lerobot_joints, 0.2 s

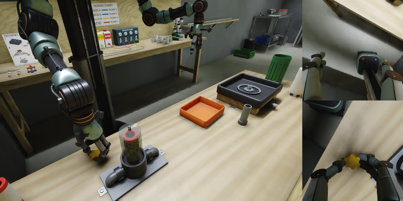R joints 13 27 51 28 -68 -33, 430 -480 19, 0 0 -100, 96 27 0, 27, tips 0 -22 145, 12 22 147, -12 22 146. L joints 20 15 85 14 -105 89, 516 334 204, 0 0 -100, 0 -100 0, 126, tips 0 75 145, 12 -74 147, -12 -74 147. Torso joints 901. Base. Camera 795 -697 455, -44 73 -52, 86 50 -3
{"right_j1.pos": 12.9, "right_j2.pos": 26.5, "right_j3.pos": 51.0, "right_j4.pos": 28.2, "right_j5.pos": -68.0, "right_j6.pos": -33.1, "right_grip.pos": 22, "right_thumb_x.pos": 0.0, "right_thumb_y.pos": -22.5, "right_thumb_z.pos": 145.3, "right_index_x.pos": 11.5, "right_index_y.pos": 21.9, "right_index_z.pos": 146.6, "right_middle_x.pos": -11.5, "right_middle_y.pos": 21.8, "right_middle_z.pos": 146.4, "left_j1.pos": 19.6, "left_j2.pos": 14.7, "left_j3.pos": 84.9, "left_j4.pos": 14.4, "left_j5.pos": -104.6, "left_j6.pos": 88.7, "left_grip.pos": 100, "left_thumb_x.pos": 0.0, "left_thumb_y.pos": 75.1, "left_thumb_z.pos": 145.4, "left_index_x.pos": 11.5, "left_index_y.pos": -74.1, "left_index_z.pos": 146.5, "left_middle_x.pos": -11.5, "left_middle_y.pos": -74.1, "left_middle_z.pos": 146.5, "t1.pos": 901.0, "forward.pos": 0.0, "left.pos": 0.0, "turn_left.pos": 0.0}

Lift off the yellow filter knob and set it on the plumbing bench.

{"right_j1.pos": 13.0, "right_j2.pos": 26.6, "right_j3.pos": 50.9, "right_j4.pos": 28.2, "right_j5.pos": -68.0, "right_j6.pos": -32.7, "right_grip.pos": 20, "right_thumb_x.pos": 0.0, "right_thumb_y.pos": -24.0, "right_thumb_z.pos": 145.3, "right_index_x.pos": 11.5, "right_index_y.pos": 22.0, "right_index_z.pos": 146.6, "right_middle_x.pos": -11.5, "right_middle_y.pos": 21.8, "right_middle_z.pos": 146.4, "left_j1.pos": 19.6, "left_j2.pos": 14.7, "left_j3.pos": 84.9, "left_j4.pos": 14.4, "left_j5.pos": -104.7, "left_j6.pos": 88.7, "left_grip.pos": 100, "left_thumb_x.pos": 0.0, "left_thumb_y.pos": 75.2, "left_thumb_z.pos": 145.4, "left_index_x.pos": 11.5, "left_index_y.pos": -74.1, "left_index_z.pos": 146.5, "left_middle_x.pos": -11.5, "left_middle_y.pos": -74.1, "left_middle_z.pos": 146.5, "t1.pos": 900.9, "forward.pos": 0.1, "left.pos": -0.3, "turn_left.pos": 0.0}
